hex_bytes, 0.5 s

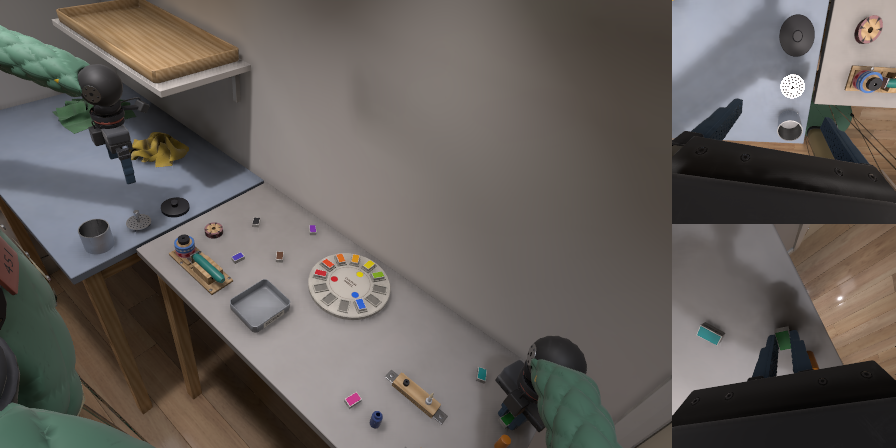R 434 827 385, 0 100 0, 49 0 -87, 18. L -462 669 894, 0 100 0, 62 0 -79, 110. Camera 853, 7 67 74, 99 -10 0

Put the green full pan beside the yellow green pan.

77445B5877F0808A16FFF7FD7FD800800800800000
